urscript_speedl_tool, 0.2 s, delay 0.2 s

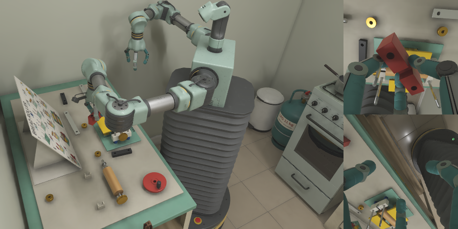R -117 805 1405, -1 100 2, 85 2 -52, 84, tips 0 -50 147, 43 25 147, -43 25 147. L -250 853 1007, -1 100 1, -92 -1 40, 25, tips 0 21 147, 17 -11 147, -17 -11 147. Base. Camera 1847, 6 63 77, 100 -9 0

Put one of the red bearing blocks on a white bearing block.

speedl(in_tool([0.002, 0.000, 0.000, 0.00, 0.00, 0.00]), a=5) # right
rq_move(104) # right
set_thumb([0.000, 0.000, 0.000]) # right
set_index([0.000, 0.000, 0.000]) # right
set_middle([0.000, 0.000, 0.000]) # right
speedl(in_tool([-0.198, 0.111, -0.056, 0.00, 0.03, 0.99]), a=5) # left
rq_move(236) # left
set_thumb([0.000, 0.000, 0.000]) # left
set_index([0.000, 0.000, 0.000]) # left
set_middle([0.000, 0.000, 0.000]) # left
set_base([0.000, 0.000, 0.00])
